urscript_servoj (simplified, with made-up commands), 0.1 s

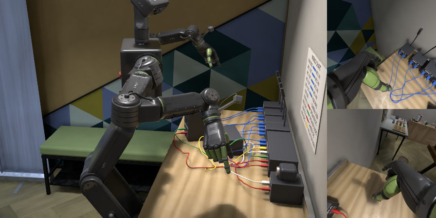R joints 108 108 -114 133 -140 99 -41, 293 -541 202, 39 -11 -91, -31 -95 -1, 58, tips 15 -3 124, 15 96 125, 7 44 74, -10 40 66, -22 39 60. L joints 138 96 -124 125 -109 76 -83, 420 389 294, 29 -47 -84, -60 -77 22, 59, tips 15 3 124, 15 -97 125, 6 -44 74, -10 -40 66, -22 -39 60. Torso joints 461. Base. Camera 13 -1622 794, 6 94 -35, 100 -6 0
right: servoj([1.8839, 1.8879, -1.9913, 2.3199, -2.4421, 1.7352, -0.7095])
right: rq_move(100)
right: set_thumb([0.015, -0.003, 0.124])
right: set_index([0.015, 0.096, 0.125])
right: set_middle([0.007, 0.044, 0.074])
right: set_ring([-0.010, 0.040, 0.066])
right: set_little([-0.022, 0.039, 0.060])
left: servoj([2.4155, 1.6726, -2.1630, 2.1858, -1.8949, 1.3237, -1.4482])
left: rq_move(99)
left: set_thumb([0.015, 0.003, 0.124])
left: set_index([0.015, -0.097, 0.125])
left: set_middle([0.006, -0.044, 0.074])
left: set_ring([-0.010, -0.040, 0.066])
left: set_little([-0.022, -0.039, 0.060])
set_torso([0.461])
set_base([0.000, 0.000, 0.0000])

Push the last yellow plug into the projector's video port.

right: servoj([1.8827, 1.8844, -1.9940, 2.3219, -2.4422, 1.7363, -0.7028])
right: rq_move(101)
right: set_index([0.015, 0.097, 0.125])
right: set_middle([0.006, 0.044, 0.074])
right: set_ring([-0.010, 0.040, 0.065])
right: set_little([-0.021, 0.039, 0.060])
left: servoj([2.4136, 1.6708, -2.1644, 2.1826, -1.8959, 1.3198, -1.4489])
left: rq_move(100)
left: set_thumb([0.015, 0.003, 0.125])
left: set_little([-0.021, -0.039, 0.059])
set_base([0.000, 0.000, -0.0002])
